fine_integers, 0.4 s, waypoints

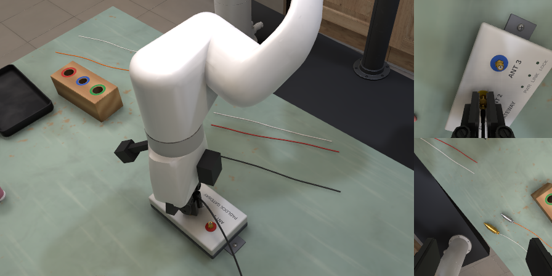R 369 -167 290, -4 17 -99, 84 -53 -12, 89. L 545 91 63, 0 0 -100, -90 -43 0, 7. Camera 751 449 653, -39 -55 -74, -75 65 -9
36913,-16714,28987,-26144,-14211,-740,8900,54466,9077,6257,26595,-16714,-26,745

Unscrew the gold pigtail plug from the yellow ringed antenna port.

36912,-16715,28988,-26144,-14212,-753,8900,54581,9016,6255,28658,-12855,-40,2244
